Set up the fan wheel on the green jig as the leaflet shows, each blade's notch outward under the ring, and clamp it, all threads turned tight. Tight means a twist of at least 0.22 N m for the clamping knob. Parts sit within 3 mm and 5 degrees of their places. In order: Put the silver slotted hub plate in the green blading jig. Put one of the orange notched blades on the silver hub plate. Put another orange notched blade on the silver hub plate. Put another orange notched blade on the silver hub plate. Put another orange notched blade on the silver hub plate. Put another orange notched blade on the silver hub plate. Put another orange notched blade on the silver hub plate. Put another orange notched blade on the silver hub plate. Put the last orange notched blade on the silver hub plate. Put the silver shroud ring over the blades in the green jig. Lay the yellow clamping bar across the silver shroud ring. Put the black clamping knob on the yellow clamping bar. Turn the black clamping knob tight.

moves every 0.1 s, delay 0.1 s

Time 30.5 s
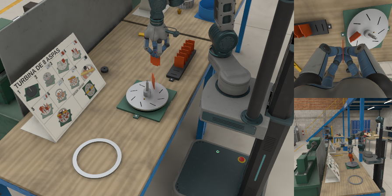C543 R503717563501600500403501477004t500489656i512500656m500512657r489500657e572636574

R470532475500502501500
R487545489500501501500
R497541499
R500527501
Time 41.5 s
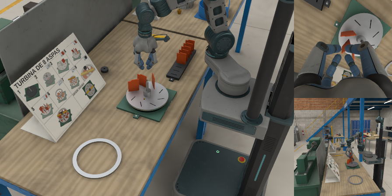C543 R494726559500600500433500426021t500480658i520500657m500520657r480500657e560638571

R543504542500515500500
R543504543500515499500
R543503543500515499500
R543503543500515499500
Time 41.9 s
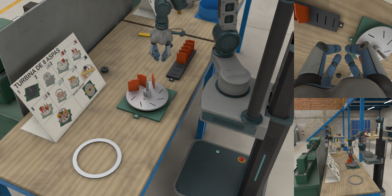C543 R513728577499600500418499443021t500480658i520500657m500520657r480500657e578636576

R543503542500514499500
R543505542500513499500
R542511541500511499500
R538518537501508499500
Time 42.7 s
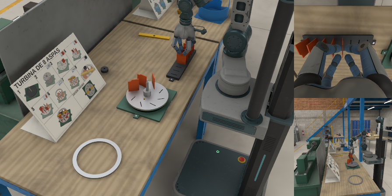C543 R541741604500600499406499465021t500480658i520500657m500520657r480500657e596636578

R500510499
R501503499
hold
hold
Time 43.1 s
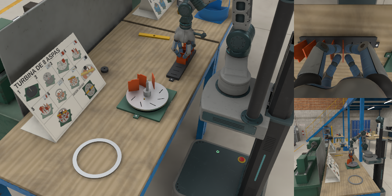C543 R541745604500600500406500465021t500480658i520500657m500520657r480500657e594636580

Rt500505500i496500500m500495500r505500500
R500500500
Rt500505500m500495500r505500500
Rt500506500i496500500m500495500r505500500
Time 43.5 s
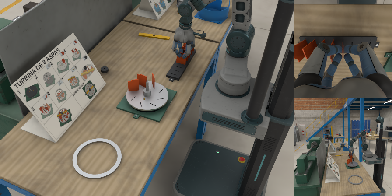C543 R541745604500600500406500465013t500484658i518500657m500516657r484500658e594636580

Rt500505500i496500500m500495500r505500500
Rt500506500i496500501m500499500r505500500
Rt500503498i497500499m500496498r504500498
Rt500508495i489500494m500487493r512500493
Rt500513491i481500488m500478487r520500487
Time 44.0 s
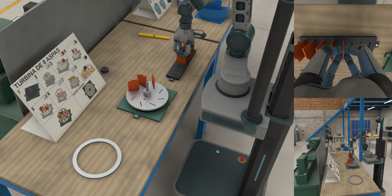C543 R541745604500600500406500465007t500488659i515500658m500515658r487500658e594636580

Rt500515491i479500487m500477486r522500486
R500498500
R500487500i481500488
R499473499
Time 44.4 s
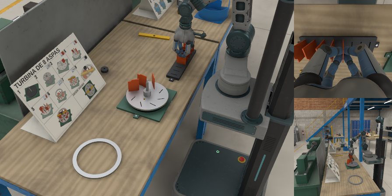C543 R541745604500600500406500465004t500490657i513500656m500512657r489500657e594636580

R495457494500499500500
R489447488500496499500
R479449476500489499500
R470457465500482499500
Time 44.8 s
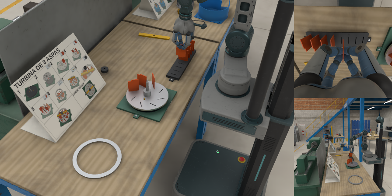C543 R539728602500600500407500463004t500490657i513500656m500512657r489500657e601636576

R463470457499477499500
R459481453499473500500
R457490450499470500500
R457496449500469500500
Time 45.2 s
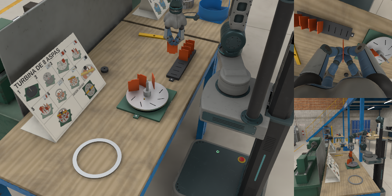C543 R525714585500600500423500436004t500490657i513500656m500512657r489500657e595636577

R457499449500468500500
R457499450500467500500
R457499450499468500500
R457500450499469501500
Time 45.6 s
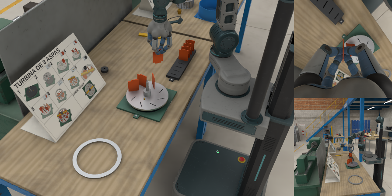C543 R506713564501600501461501408004t500490657i513500656m500512657r489500657e576636575

R457500450500471501500
R458502451500475501500
R461512454500479501500e456514476
R467526461499483501500
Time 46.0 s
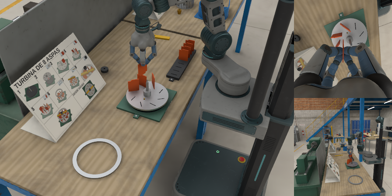C543 R488713542501600500502500400004t500490657i513500656m500512657r489500657e555638566

R481541478499491501500
R492550492
R500544500
R502529502
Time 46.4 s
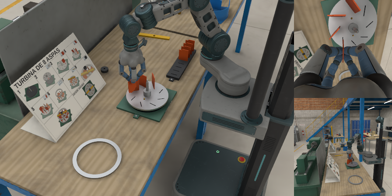C543 R478729531501600500519500402004t500490657i513500656m500512657r489500657e542644559

R501514502
hold
R500501501500500500500
hold
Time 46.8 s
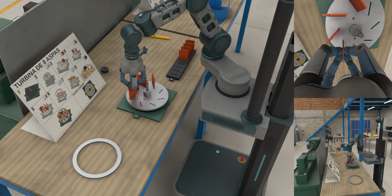C543 R479737531500600500518500402004t500490657i513500656m500512657r489500657e541645558

hold
R500500500500499500500
R500500500500498500500
R499501500500498500500
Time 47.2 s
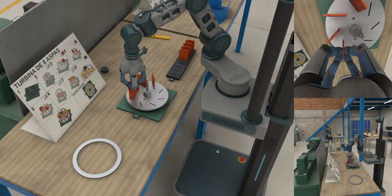C543 R479737532500600500519500402004t500490657i513500656m500512657r489500657e540646558

hold
R500502501
R500503501
R500504500
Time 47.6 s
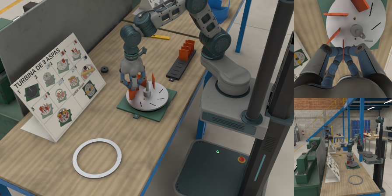C543 R478737532500600500520500402004t500490657i513500656m500512657r489500657e540646558

R500504500
R501504500
R501504500
hold
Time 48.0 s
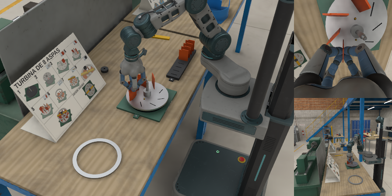C543 R479739532500600500520500402004t500490657i513500656m500512657r489500657e539646558

hold
Rt500510495i486500492m500484491r516500491
Rt500503498i495500497m500494497r505500497
Rt500499500i501500500m500501500r499500500
Rt500497500i503500500m500503500r497500500
Rt500495500i505500500m500505500r495500500
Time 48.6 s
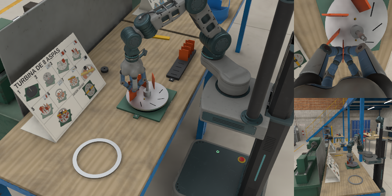C543 R479740532500600500520500402007t500488657i514500657m500513657r487500657e540646558

R499501500t500492500i508500500m500507500r493500500
Rt500492500i508500501m500507500r492500500
Rt500496500i502500501m500503500r496500500
R500498500
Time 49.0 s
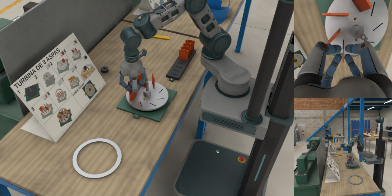C543 R478740532500600500520500402022t500480657i522500657m500520657r480500657e539646558

R500486500
R502474502
R511467512500504500500
R521468525500509500500
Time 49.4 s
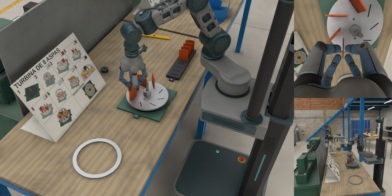C543 R479733532500600500520500402022t500479657i520500657m500520657r480500657e541645559

R531480538500516500500
R537494546500521500500
R539502548500525499500
R540503548500527499500
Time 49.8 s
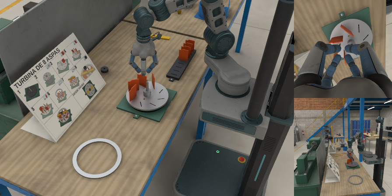C543 R493726549499600500494500400022t500480657i520500657m500520657r480500657e557639568

R540503548500529499500
R540503549500531499500
R540503549500532499500
R539503548500532499500
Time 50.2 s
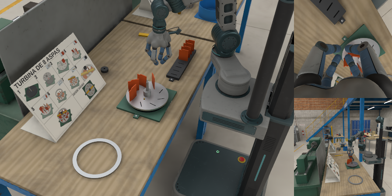C543 R510727569499600500452499412022t500479657i520500657m500520657r480500657e575637575

R539503548500530499500
R540503549500529499500
R540503548501527499500
R540504548501524499500
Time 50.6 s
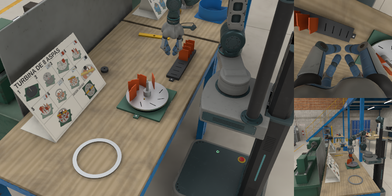C543 R527729590500600499419499441022t500479657i520500657m500520657r480500657e591636578

R538509547501519500500
R535516544500515500500
R526525531500509499500e501501509
R514531517
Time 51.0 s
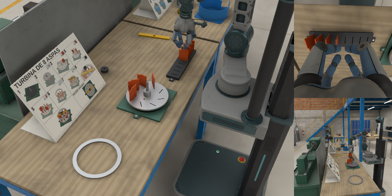C543 R542734609500600499406499465022t500479657i520500657m500520657r480500657e598636577

R505529506
R500521501
R499511499
hold
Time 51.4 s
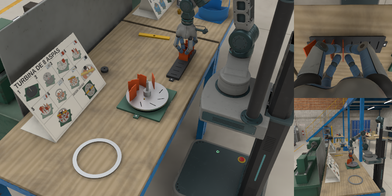C543 R545745612501600499406500466022t500479657i520500657m500520657r480500657e595637582

hold
R500500500
hold
Rt500504500i495500500m500496500r504500500
hold
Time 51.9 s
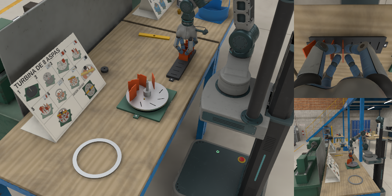C543 R545745612500600500406500466022t500480657i520500657m500520657r480500657e594637582

Rt500504500i495500500m500496500r504500500
Rt500504500i495500500m500496500r504500500
Rt500504500i495500500m500496500r504500500
Rt500504500i495500500m500496500r504500500
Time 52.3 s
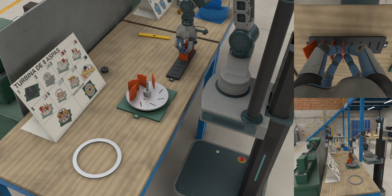C543 R545745612500600500406500466012t500485657i514500658m500515657r484500657e594637582

Rt500499500i500500499m500495500r505500500
Rt500503499i494500497m500496498r504500498
Rt500509495i485500492m500488493r512500493
Rt500514492i478500487m500481487r519500487
R500493500t500514492i478500486m500479487r521500487
R499481500m500481488
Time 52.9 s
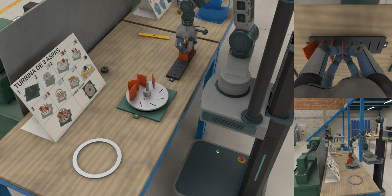C543 R545745612500600500406500466005t500488656i511500657m500512656r488500656e594637582

R497465497500499501500i479500487r519500488
R494451491500498500500
R488448481500492500500
R479453468500482500500
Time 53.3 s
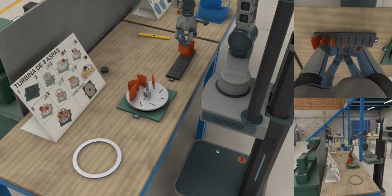C543 R543728609500600500407500463005t500488656i511500657m500511656r488500656e601636578

R473463458500472499500
R468475451500466499500
R465486447499462499500
R465493445499458500500
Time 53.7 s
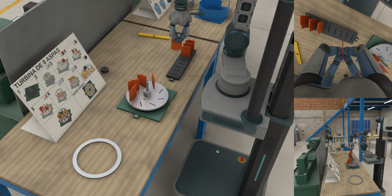C543 R531714591500600501430500429005t500488656i511500657m500511656r488500656e602636576

R465497445500455500500
R465499445500454500500
R464500445499454500500
R465500445499454500500
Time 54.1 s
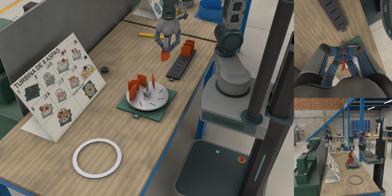C543 R516713568500600501488501401005t500488656i511500657m500511656r488500656e589635577

R466500445499456500500
R466500445500458500500
R465500446500460501500
R465499446499464501500
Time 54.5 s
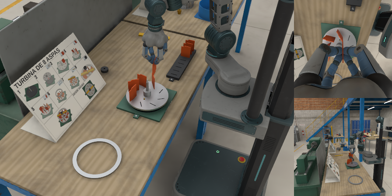C543 R501713544501600501551500414005t500488656i511500657m500511656r488500656e570636571

R467507449499470501500e457510474
R471521455500477501500e462513474
R480536468500486501500
R490548485499494501500
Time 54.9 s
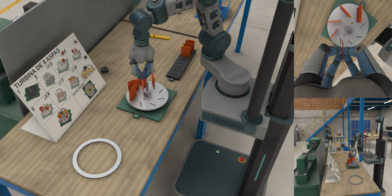C543 R488719524501600501581500441005t500488656i511500657m500511656r488500656e551640560

R498547498
R501535503
R501520502
R501508501
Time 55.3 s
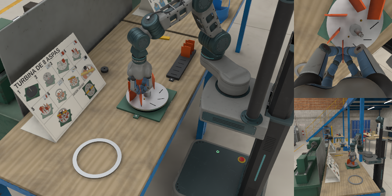C543 R487736522500600500583500444005t500488656i511500657m500511656r488500656e545644556

hold
hold
hold
R500501502500501500500
R500501503500502500500
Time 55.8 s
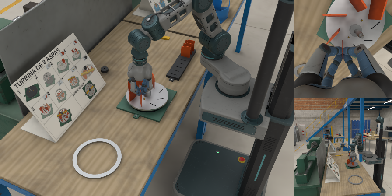C543 R487737522500600500582500443005t500488656i511500657m500511656r488500656e545644556

R500501502
R500501501
R500503500
R500504500
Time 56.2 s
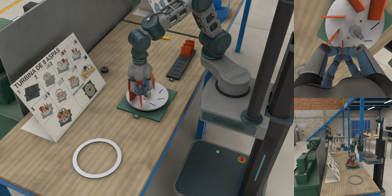C543 R487737523500600500581500442005t500488656i511500657m500511656r488500656e545644556

R501504500
R501504500
R500504500
R500504500t500512493i479499487m501481488r519499488
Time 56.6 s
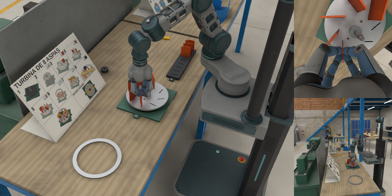C543 R487739523500600500581500442005t500488656i511500657m500511656r488500656e544644556

Ri479499487m501481488r519499488
Ri480499487m501481488r519499488
Ri480499487r519499488
Ri480499487r519499488
Rt500509495i484499491m501485491r515499491
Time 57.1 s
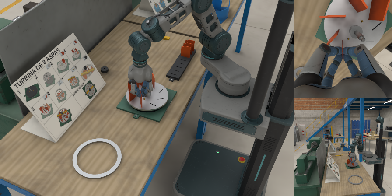C543 R487740523500600500582500442005t500488656i511500657m500511656r488500656e544644556

Rt500503498i495500497m500495497r505500497
Rt500499500i501500500m500501500r499500500
Rt500497500i503500500m500503500r497500500
Rt500496500i504500500m500504500r496500500
Rt500496500r496500500
Ri503500500m500503500
Ri504500500m500503500r498500500
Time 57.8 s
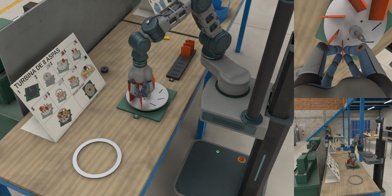C543 R487740523500600500581500442014t500483656i515500657m500516656r483500656e544644556

R500498500t500499501r498500501
R499487500t500498501m500502501r498500501
R501475502500501500500i502500501m500502501
R508467512500505500500
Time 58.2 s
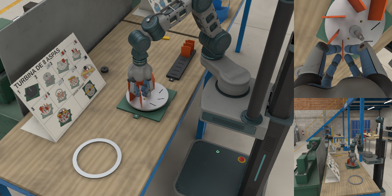C543 R487736523500600500581500442019t500481657i519500657m500519657r481500657e544644556

R516466525500510500500r499500500
R525478539500518500500
R530494548500526499500
R532502552500532499500
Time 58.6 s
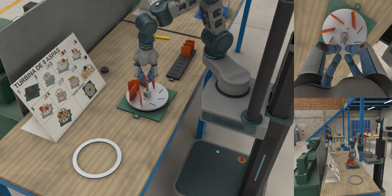C543 R495726535499600500568500427020t500480657i520500658m500519657r480500657e555639564

R533503553500536499500
R533502552500540499500
R533502552500542499500
R533503552501543499500
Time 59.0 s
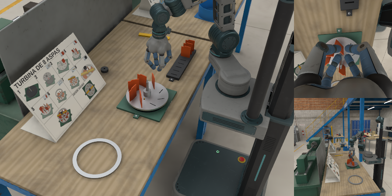C543 R509727557499600499519499402020t500480657i520500658m500519657r480500657e573637573

R533503552501543499500
R533502552500543499500
R533502552500543500500
R533503552500541500500
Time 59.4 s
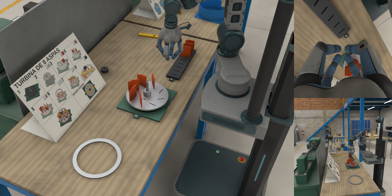C543 R523728580500600499457499410020t500480657i520500658m500520657r480500657e588636577

R533503552500539499500
R532503552501535499500
R532504552501531499500e512500503
R532509551501524500500
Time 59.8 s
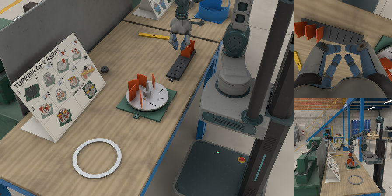C543 R537729602500600500416500446020t500480657i520500658m500520657r480500657e598636577

R530516547500517500500
R520526533500509500500
R510532518
R504528506
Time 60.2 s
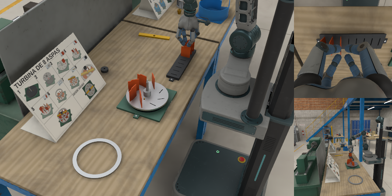C543 R548738619500600499406499466020t500480657i520500658m500520657r480500657e599636581

R500520501
R499510499
R500504499
hold
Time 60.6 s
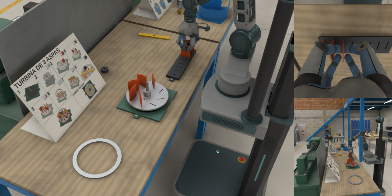C543 R548745620500600499406500466020t500480657i520500658m500520657r480500657e595638584

hold
Rt500504500i494500500m500495500r504500500
hold
Rt500505500m500495500r505500500
Rt500505500i494500499m500495500r505500500
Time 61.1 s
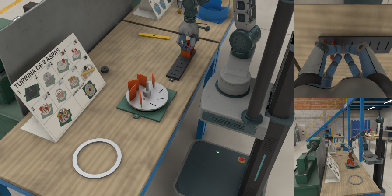C543 R548745619500600500406500465015t500483657i516500658m500517657r483500657e595638584

Rt500505500i494500499m500495500r505500500
Rt500499500i499500500m500495500r505500500
Rt500505497i492500496m500492496r507500496
Rt500510494i483500490m500484490r515500491
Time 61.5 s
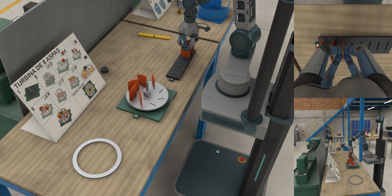C543 R548745619500600500406500465008t500486658i513500658m500513658r486500658e595638584

R500498500t500515491i477500485m500478485r521500485
R500486500m500479486
R499472499t500513493i479500487m500480487r520500488
R496457493500498500500
